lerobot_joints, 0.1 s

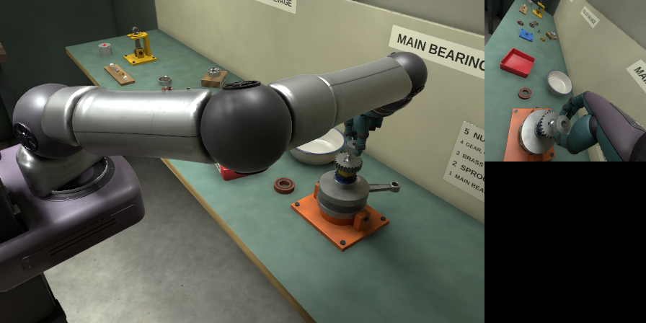R joints 70 76 78 74 -42 60 -59, 587 -217 221, 0 0 -100, 65 76 0, 29, tips 15 24 124, 24 69 125, 6 69 125, -10 42 56, -22 41 51. Torso joints 812. Base. Camera -71 -602 692, 53 62 -58, 75 -66 -1
{"j1.pos": 70.2, "j2.pos": 76.1, "j3.pos": 78.5, "j4.pos": 73.9, "j5.pos": -42.2, "j6.pos": 60.5, "j7.pos": -58.5, "grip.pos": 30, "thumb_x.pos": 15.2, "thumb_y.pos": 24.4, "thumb_z.pos": 124.3, "index_x.pos": 23.8, "index_y.pos": 68.6, "index_z.pos": 125.4, "middle_x.pos": 6.3, "middle_y.pos": 68.7, "middle_z.pos": 125.5, "ring_x.pos": -9.7, "ring_y.pos": 42.0, "ring_z.pos": 55.9, "little_x.pos": -21.8, "little_y.pos": 41.3, "little_z.pos": 50.9, "t1.pos": 811.7, "forward.pos": 0.0, "left.pos": 0.0, "turn_left.pos": 0.0}

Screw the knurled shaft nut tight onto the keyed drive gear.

{"j1.pos": 69.5, "j2.pos": 76.1, "j3.pos": 78.5, "j4.pos": 74.5, "j5.pos": -42.2, "j6.pos": 60.3, "j7.pos": -58.7, "grip.pos": 15, "thumb_x.pos": 17.1, "thumb_y.pos": 45.7, "thumb_z.pos": 118.0, "index_x.pos": 22.6, "index_y.pos": 57.3, "index_z.pos": 122.7, "middle_x.pos": 6.0, "middle_y.pos": 58.0, "middle_z.pos": 122.1, "ring_x.pos": -9.8, "ring_y.pos": 41.9, "ring_z.pos": 56.4, "little_x.pos": -21.5, "little_y.pos": 41.3, "little_z.pos": 50.8, "t1.pos": 811.8, "forward.pos": 0.0, "left.pos": 0.1, "turn_left.pos": 0.0}
